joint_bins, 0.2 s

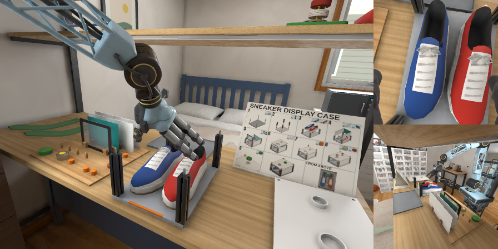R joints -7 1 -21 120 29 40 35, 632 -55 162, 43 21 -88, 38 -93 -4, 152, tips 0 -93 176, 30 125 157, 0 91 178, -30 122 159. Torso joints 271. Base. Camera 240 -482 421, 73 61 -31, 65 -76 6

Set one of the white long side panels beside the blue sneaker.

126 133 130 123 124 132 129 255 128 129 127 128 128 128 128 126 128 128 128 128 128 128 128 128
